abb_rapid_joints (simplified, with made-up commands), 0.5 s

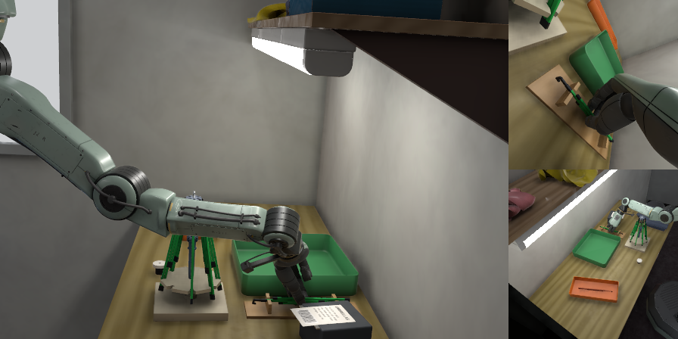R joints -26 48 42 43 -81 -118, 654 440 32, 31 28 -91, -67 74 1, 1, tips 20 44 148, 30 65 149, 8 65 150, -13 49 74. Torso joints 574. Base. Camera 1287 -679 634, -56 80 -23, 81 58 6
MoveAbsJ [-26.2,47.9,42.2,43.0,-81.1,-117.7], v10, fine, tool0;
g_MoveTo 1.5;
Set_thumb [19.8,44.4,148.1];
Set_index [30.5,64.9,149.5];
Set_middle [7.7,65.1,149.6];
Set_ring [-13.4,48.7,74.2];
Set_torso [574.4];
Set_base [0.0,0.0,0.0];

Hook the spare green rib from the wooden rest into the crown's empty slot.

MoveAbsJ [-26.2,47.5,47.0,42.7,-84.3,-114.7], v50, fine, tool0;
g_MoveTo 0.4;
Set_thumb [20.8,53.3,145.2];
Set_index [29.5,60.4,147.7];
Set_middle [7.2,60.3,147.6];
Set_ring [-13.5,50.5,68.3];
Set_base [-0.3,0.0,0.0];
